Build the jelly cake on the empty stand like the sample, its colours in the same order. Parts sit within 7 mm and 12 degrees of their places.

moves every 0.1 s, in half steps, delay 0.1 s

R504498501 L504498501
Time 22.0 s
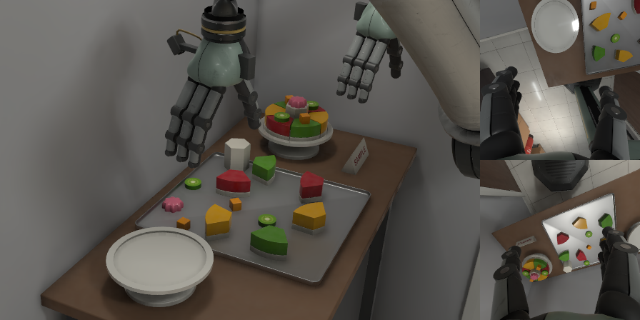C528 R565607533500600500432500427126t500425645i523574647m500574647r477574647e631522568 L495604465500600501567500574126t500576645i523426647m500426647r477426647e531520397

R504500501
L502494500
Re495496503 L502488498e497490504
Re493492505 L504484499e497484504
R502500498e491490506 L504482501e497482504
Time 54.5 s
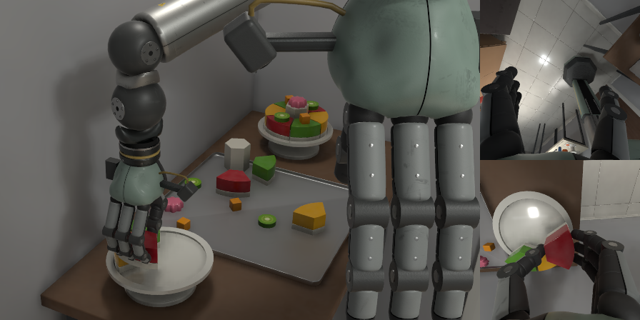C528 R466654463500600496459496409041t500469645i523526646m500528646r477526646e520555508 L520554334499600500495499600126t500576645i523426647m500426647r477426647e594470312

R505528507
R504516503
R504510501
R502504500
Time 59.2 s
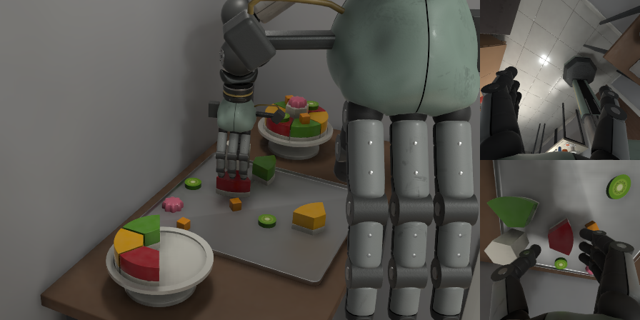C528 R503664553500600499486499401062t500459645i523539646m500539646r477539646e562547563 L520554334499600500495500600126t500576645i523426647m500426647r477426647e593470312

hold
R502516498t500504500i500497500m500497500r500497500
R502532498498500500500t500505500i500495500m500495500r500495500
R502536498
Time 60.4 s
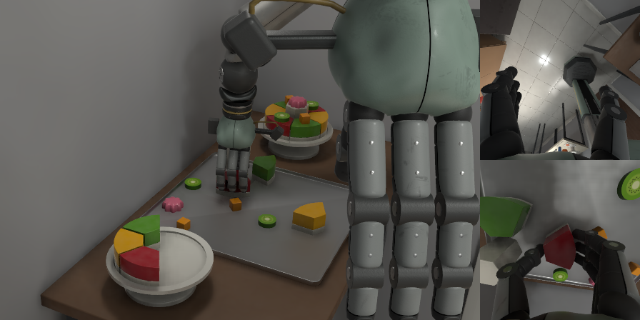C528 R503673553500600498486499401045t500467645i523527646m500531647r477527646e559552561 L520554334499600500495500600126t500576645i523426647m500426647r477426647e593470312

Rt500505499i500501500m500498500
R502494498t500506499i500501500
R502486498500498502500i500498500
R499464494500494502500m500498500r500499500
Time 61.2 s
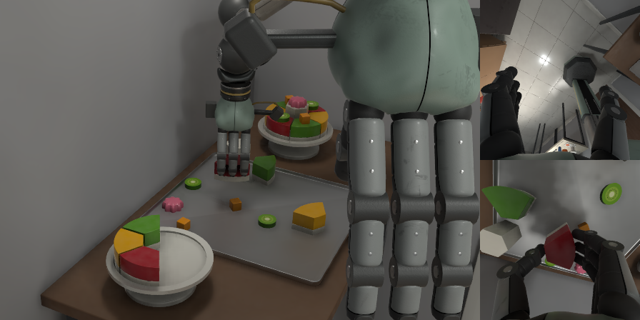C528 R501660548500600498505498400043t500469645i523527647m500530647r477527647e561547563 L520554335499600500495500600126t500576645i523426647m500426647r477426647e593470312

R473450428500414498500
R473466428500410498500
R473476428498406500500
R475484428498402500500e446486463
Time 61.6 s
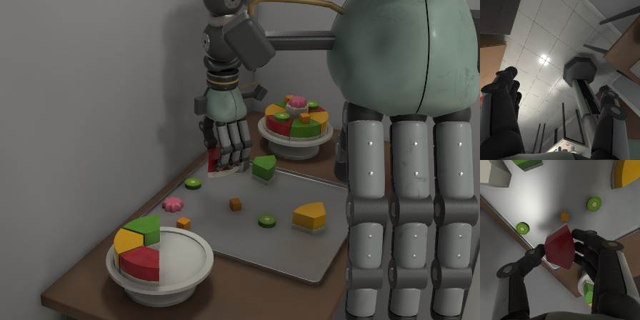C528 R494649531501600499571498430042t500469645i523527647m500529647r477526646e552542558 L520554334499600500495500600126t500576645i523426647m500426647r477426647e593470312

R476488432500404498500e447486459
R474492432500402500500e449492458
R474496432500402500500e448492454
R474496430500404500500
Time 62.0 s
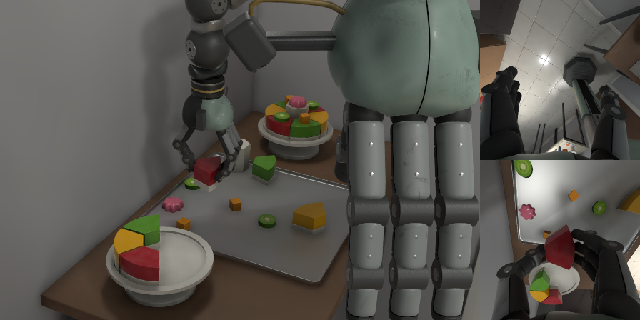C528 R489648518502600500599498487042t500470644i523527647m500529647r477526646e544540552 L520554334499600500495500600126t500576645i523426647m500426647r477426647e593470312

R476498430500406500500
R475498428500406498500
R473496428500406500500
R473496426500410500500
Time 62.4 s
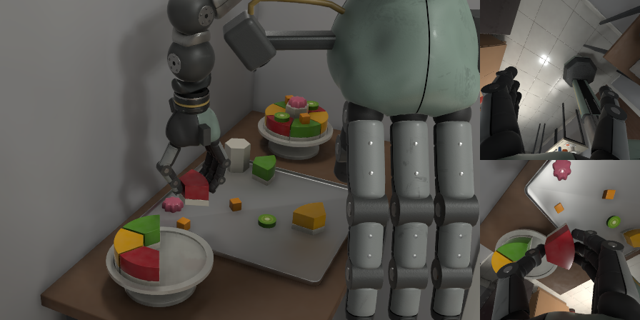C528 R483648502502600501583498555042t500470644i523527647m500529647r477526646e534538541 L520554334499600500495500600126t500576645i523426647m500426647r477426647e593470312

R476498432500422500500
R483500450500444500500
R491502472500466500500
R496502489i500498499m500498499r500499500 L504498503
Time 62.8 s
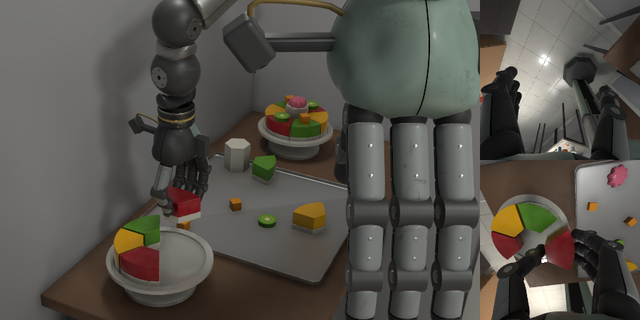C528 R478648490501600502546497589041t500470644i523527647m500529647r477526646e526536529 L520554334499600500495500600126t500576645i523426647m500426647r477426647e594470312

R500500498498496500500
hold
hold
hold
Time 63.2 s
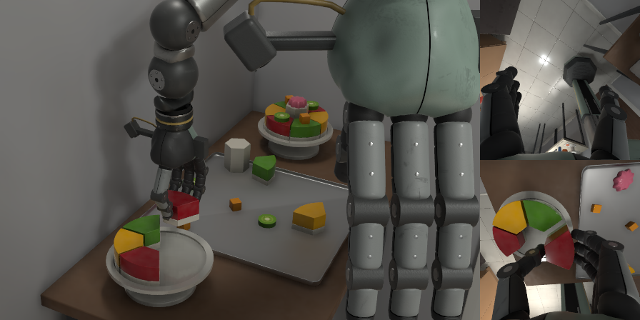C528 R478649489502600502542498591041t500470644i523526646m500529646r477526646e525536527 L520554334499600500495500600126t500576645i523426647m500426647r477426647e594470312

hold
hold
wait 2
R502506500504498501500
R502518498506498501500
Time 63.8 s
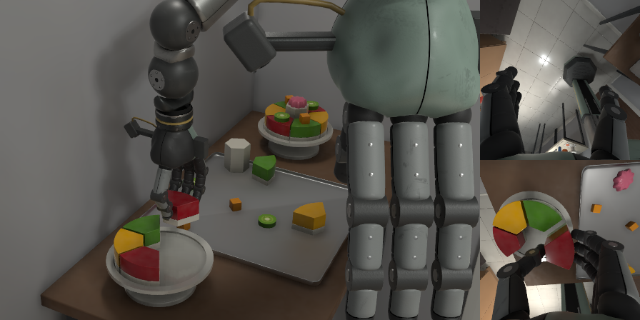C528 R478649489501600503542497591041t500470644i523526646m500529646r477526646e525537527 L520554334499600500495500600126t500576645i523426647m500426647r477426647e594470312

R501532496504498501500
R501544494
R501540496
R501528496
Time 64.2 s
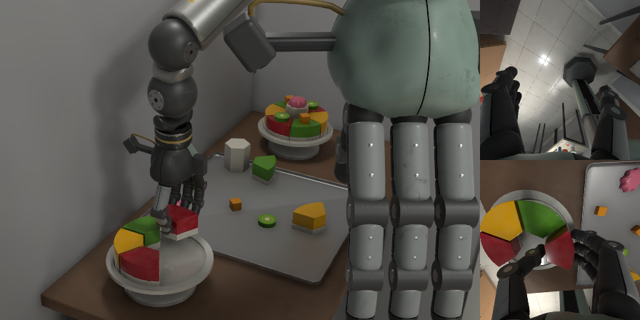C528 R477658488502600504541495591041t500470644i523526646m500529646r477526646e523542523 L520554334499600500495500600126t500576645i523426647m500426647r477426647e593470312

R500516498
R504510501
R502504500
hold
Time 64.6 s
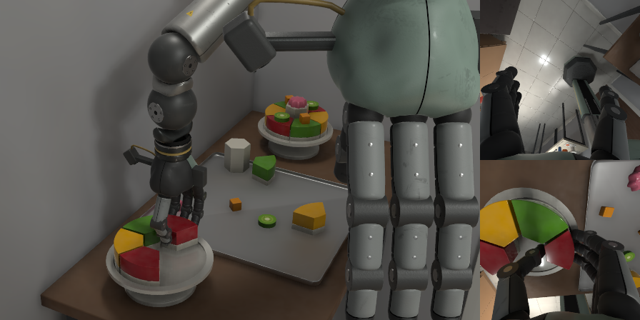C528 R477661488501600504541495591041t500470644i523526646m500529646r477526646e523544522 L520554334499600500495500600126t500576645i523426647m500426647r477426647e594470312

R502498500
hold
Ri500499500
R502500500t500501500m500499500
Rt500499500i500501500m500501500r500501500
hold
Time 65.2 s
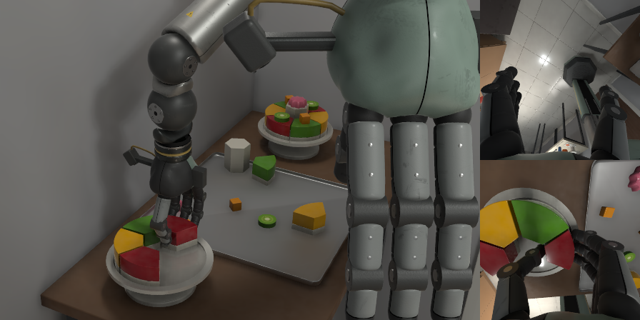C528 R477661488501600504541496591041t500470644i523526646m500529646r477526646e523544522 L520554334499600500495500600126t500576645i523426647m500426647r477426647e594470312

Rt500498500i500501500m500501500r500502500
Ri500502500m500502500
Rt500496500i500503500m500503500r500503500
R502496500t500493500i500508500m500507500r500508500e497494493
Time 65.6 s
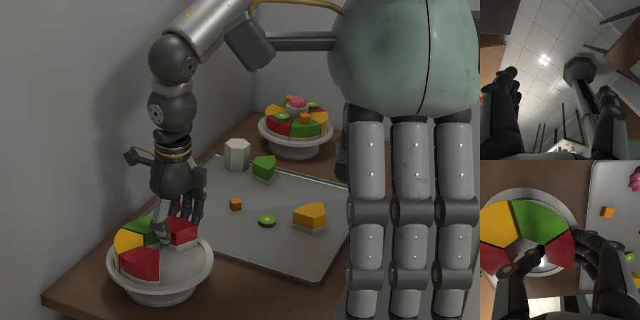C528 R477661488501600504541496591045t500468644i523528646m500531646r477528646e523544522 L520554334499600500495500600126t500576645i523426647m500426647r477426647e593470312

R502490502t500491500i500511500m500509500r500511500
R502470502m500507500
R506452501
R513456505500496500500
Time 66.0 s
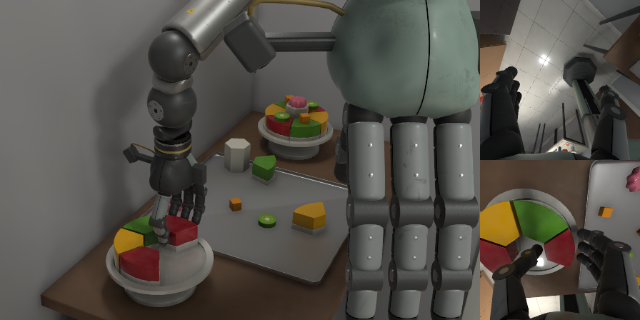C528 R477657488501600504541496591060t500460644i523538646m500539646r477538646e523540523 L520554334499600500495500600126t500576645i523426647m500426647r477426647e594471312

R528472515500490500500
R553484530498480500500
R579490543498470500500e543488573
R598494551498460500500e557500586
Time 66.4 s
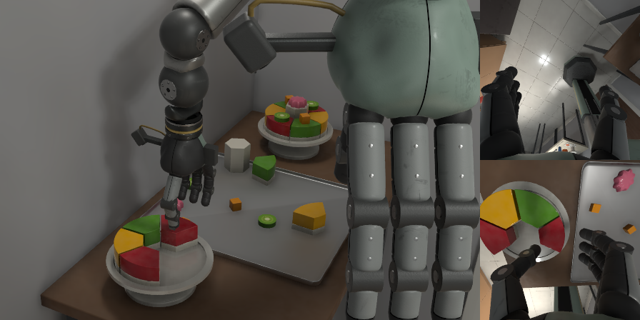C528 R486652492501600504531496595062t500459644i523539646m500539646r477539646e529536535 L520554334499600501495499600126t500576645i523426647m500426647r477426647e594471312

R604498554498454500500e564502583
R608500555496450499500e577510586
R606498554496448499500
R602498554498450498500
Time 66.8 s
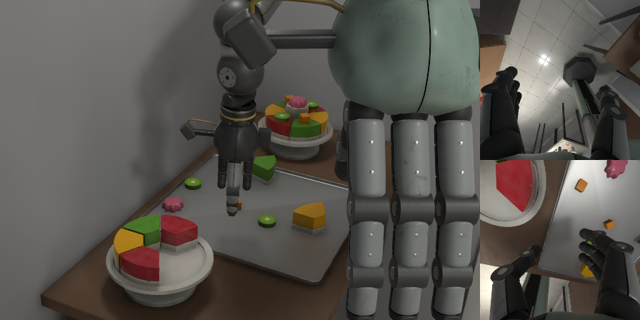C528 R505651502499600502500498600062t500459644i523539646m500539646r477539646e541536550 L520554334499600500495499600126t500576645i523426647m500426647r477426647e593470312

R606500554498450498500e595506569
R604502552498454498500e604514564
R604508554498456498500e604508554
R585532545498466498500e577510535
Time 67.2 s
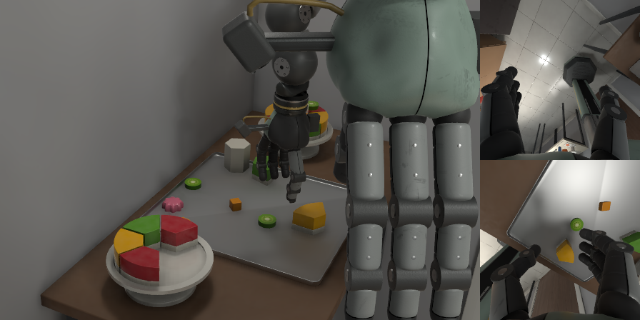C528 R528651514499600500464500593062t500459644i523539646m500539646r477539646e563538565 L520554334499600501495499600126t500576645i523426647m500426647r477426647e593470312

R565554533498476498500e542514516
R534554516500486500500e491502494
R509540504e467490490
R500520500
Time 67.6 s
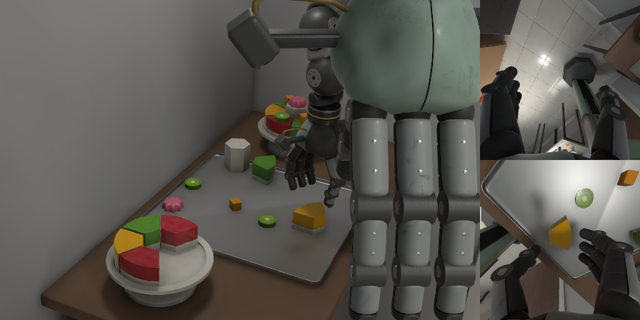C528 R542661521500600499447501585062t500459644i523539646m500539646r477539646e572540569 L521554335499600500495500600126t500576645i523426647m500426647r477426647e593470312

hold
hold
hold
R502516500t500502500i500498500m500498500r500498500
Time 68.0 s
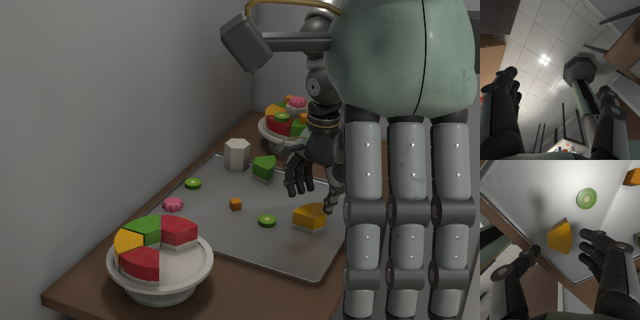C528 R541664521500600499446501584062t500459644i523539646m500539646r477539646e570539568 L520554334499600500495500600126t500576645i523426647m500426647r477426647e593470312

R500532500500502500500t500505500i500495500m500495500r500495500e468506486
R500538500e465508483
R500532500t500505500i500495500m500495500r500495500e470510484
R502522498t500505500i500495500m500495500r500495500e478508488
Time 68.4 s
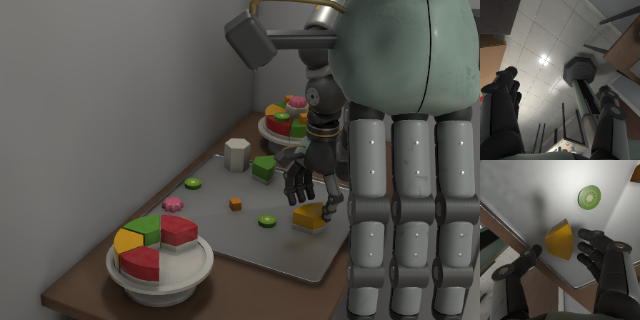C528 R541670522500600499447501585055t500462644i523535646m500535646r477535646e563541565 L520554334499600500495500600126t500576645i523426647m500426647r477426647e593470312

R504514499i500495500m500495500r500495500
R504506499t500505500i500495500m500495500r500495500
R502502500t500504500i500495500m500495500r500495500
Rt500504500i500495500m500495500r500495500
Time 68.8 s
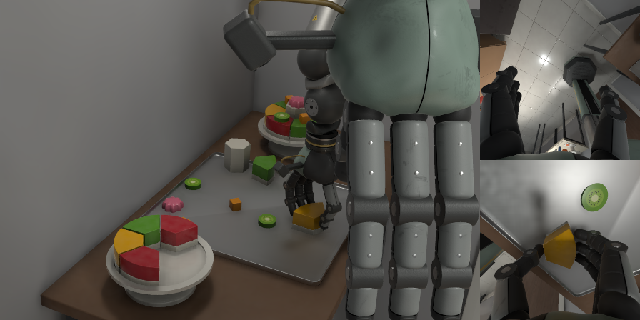C528 R541673521500600499447501585046t500467645i523530646m500530647r477530646e562541564 L520554334499600500495500600126t500576645i523426647m500426647r477426647e593470312

Rt500499500i500495500m500501500r500495500
Ri500495500m500501500r500495500
R502498500t500500501i500501500m500499500r500501500
R502494500t500505500i500500499m500497500r500500499
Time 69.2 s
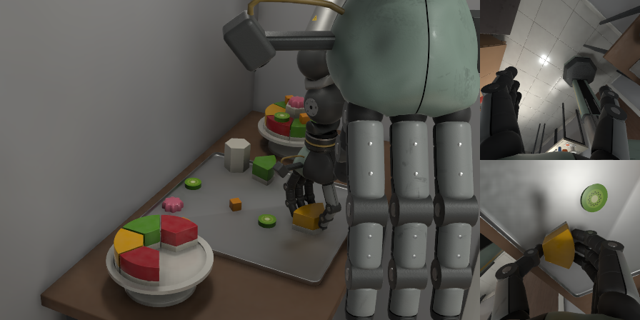C528 R541673521500600499447501585046t500466645i523526647m500530647r477525647e561541564 L520554334499600500495500600126t500576645i523426647m500426647r477426647e593470312

R502488498
R499470496500502500500t500505499i500498500r500498500
R495450493500506500500i500497500m500497499e530492514
R479428480500520500500e534496516
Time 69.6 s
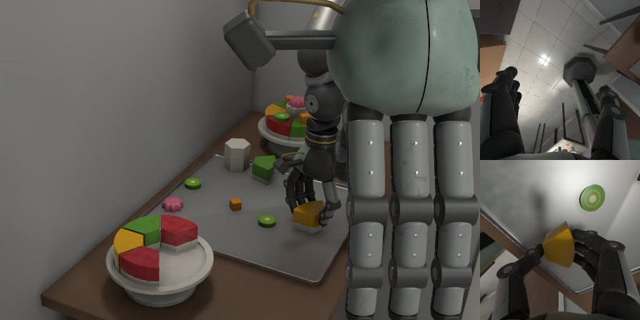C528 R541670521500600499448501585043t500468645i523527646m500529647r477526646e563540565 L520554334499600500495500600126t500576645i523426647m500426647r477426647e593470312

R464418467500536500500m500496499r500497499e511500504
R443424455502554500500e474504487
R433442445502568500500
R428462440502576500500
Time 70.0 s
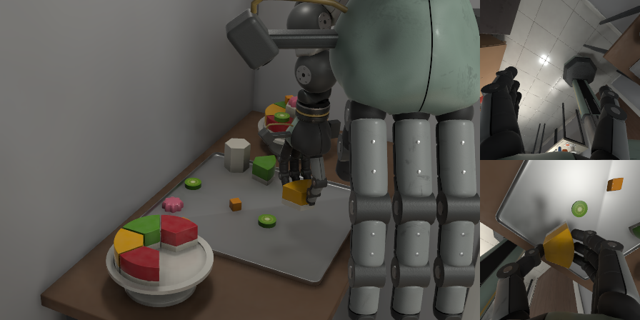C528 R533654515499600500471500596042t500468645i523526646m500528646r477525646e566540566 L521554335499600500495500600126t500576645i523426647m500426647r477426647e593470312

R424474439502582500500
R430484442502584498500
R431490442500588500500e424506439
R431494442500586500500e432504440
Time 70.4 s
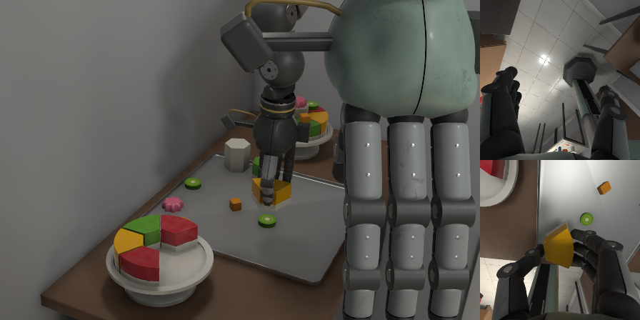C528 R517649502501600501530499595041t500468645i523525646m500528646r477524646e549541556 L520554334499600500495500600126t500576645i523426647m500426647r477426647e593470312

R430496442500586500500e433500434
R428498442502584500500
R426498441502584500500
R431498444500576500500
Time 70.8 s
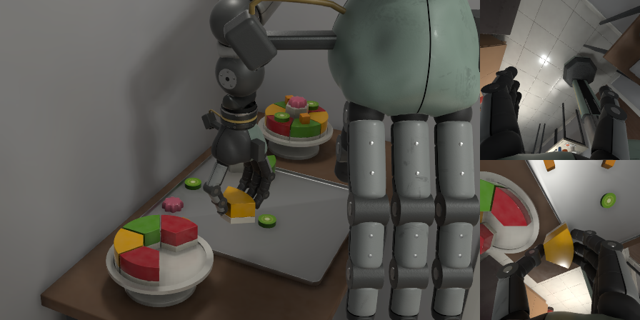C528 R499648488502600501586497551041t500469645i523525646m500527646r477524646e532542538 L520554334499600500495500600126t500576645i523426647m500426647r477426647e593470312

R438498450500564500500
R456500463500546500500
R475502479500526502500
R491502492500510502500
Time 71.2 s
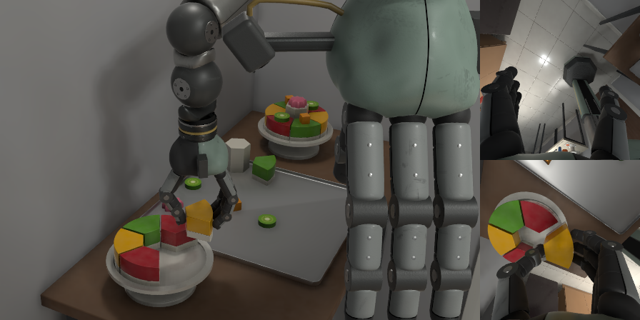C528 R488648478504600500599496514041t500469645i523525646m500527646r477524646e527545530 L520554334499600500495500600126t500576645i523426647m500426647r477426647e594470312

hold
hold
hold
R502500500502500498500
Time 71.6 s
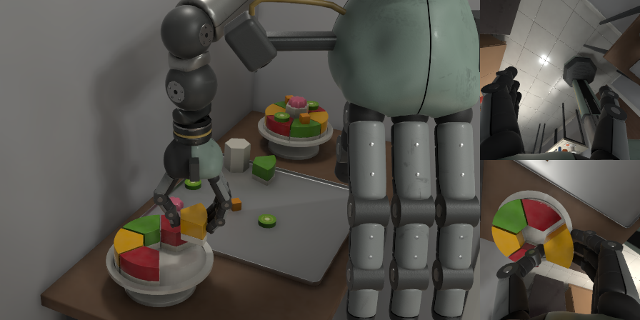C528 R486649477503600500600497509041t500469645i523525646m500527646r477524646e526546528 L520554334499600500495500600126t500576645i523426647m500426647r477426647e594471312

R500502500503498496500
R502510500505498495500
R502518502507498495500
R500530500505498497500
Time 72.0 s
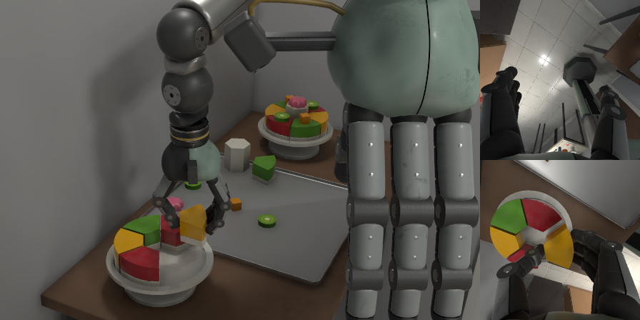C528 R486650477506600502599494510041t500469645i523525646m500527646r477524646e525546526 L520554334499600500495500600126t500576645i523426647m500426647r477426647e593471312

R496538501
R498536502
R498524502
R500516500
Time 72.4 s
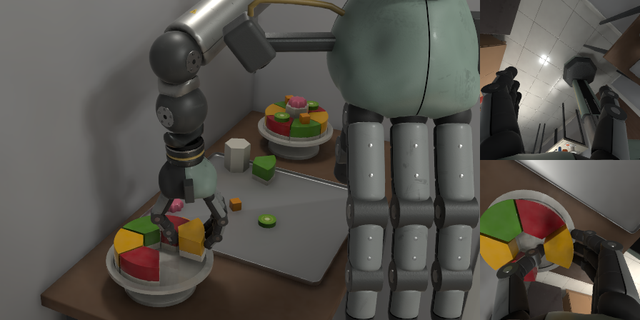C528 R485658477507600504599492510041t500469645i523525646m500527646r477524646e524550521 L520554334499600500495500600126t500576645i523426647m500426647r477426647e594471312

R502510500t500504499m500499500r500500501
R502504500
hold
Ri500498500m500498500r500498500
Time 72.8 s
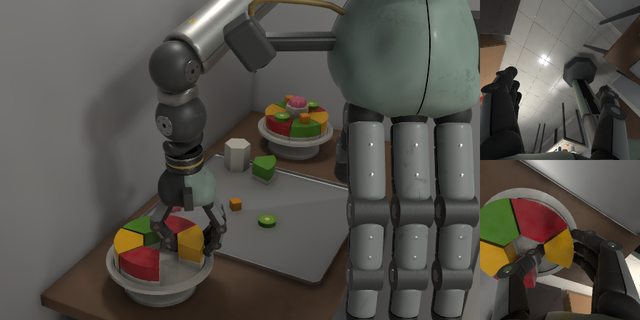C528 R485661477507600504599492510041t500469645i523525646m500528647r477525647e524552520 L520554334499600500495500600126t500576645i523426647m500426647r477426647e594471312

hold
Rt500503500
R504500503t500501500i500499500m500499500r500499500
Rt500499500i500501500m500501500r500501500
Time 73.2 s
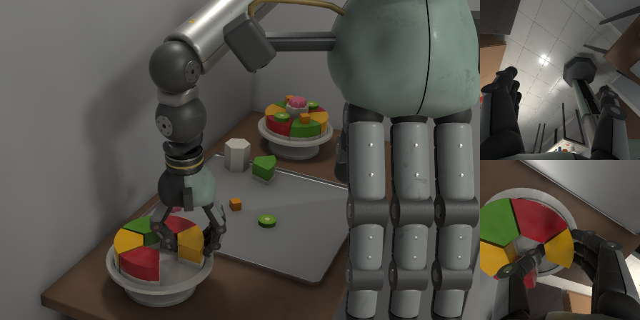C528 R485661477507600504599492510041t500469645i523525647m500528647r477525647e524552520 L520554334499600500495499600126t500576645i523426647m500426647r477426647e594471312

R502500500
Rt500499500i500501500m500502500r500502500
Rt500498500i500502500r500502500
Rt500496500i500503500m500503500r500504500
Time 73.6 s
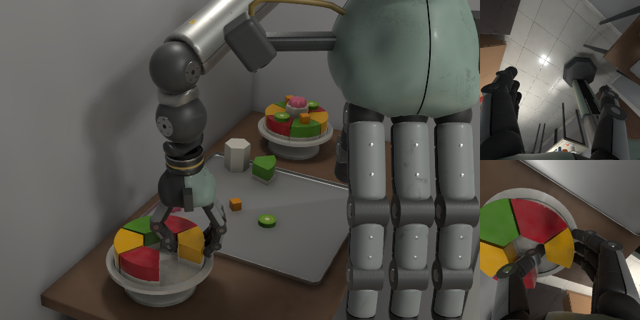C528 R485661477507600504599492510044t500468645i523527647m500530647r477527647e524552520 L520554334499600500495500600126t500576645i523426647m500426647r477426647e594471312

R502496500t500493500i500509500m500507500r500509500
R502490500t500491500i500511500m500508500r500511500
R502470502t500494501
R503454505t500497501
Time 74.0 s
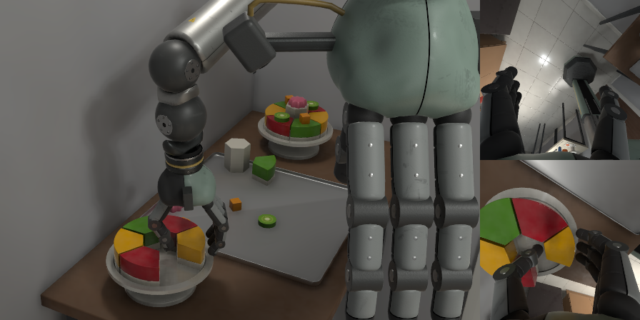C528 R485658477507600504599493510058t500461645i523537647m500537647r477536647e524551521 L520554334499600500495500600126t500576645i523426647m500426647r477426647e594471312

R506458509t500499500
R512468523502502500500
R521476551504504501500e515478537
R532480577504506501500
